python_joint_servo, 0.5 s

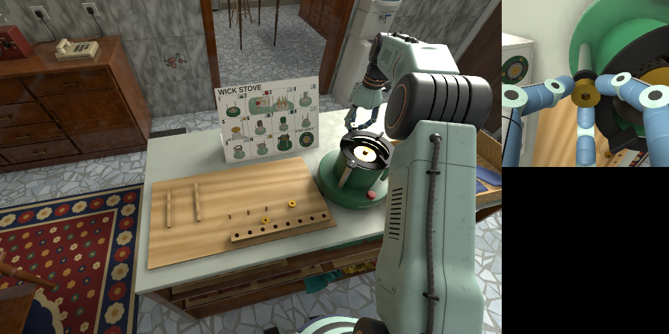R joints 27 47 51 3 77 166, 575 -291 1032, -1 0 -100, -97 23 1, 23, tips 0 -20 146, 17 9 146, -16 10 147. Torso joints 287. Base. Head -12 50. Camera 47 194 1534, 63 -13 -77, -21 -98 0
arm.servo_j([0.468, 0.812, 0.891, 0.056, 1.335, 2.890])
arm.gripper.move(0.023)
arm.move_thumb(0.000, -0.020, 0.146)
arm.move_index(0.017, 0.009, 0.146)
arm.move_middle(-0.016, 0.010, 0.147)
torso.move(0.287)
base.move(0.000, 0.000, 0.000)
head.move(-0.211, 0.872)

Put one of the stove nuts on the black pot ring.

arm.servo_j([0.468, 0.812, 0.891, 0.056, 1.336, 2.871])
arm.gripper.move(0.030)
arm.move_thumb(0.000, -0.023, 0.146)
arm.move_index(0.020, 0.011, 0.146)
arm.move_middle(-0.020, 0.012, 0.147)
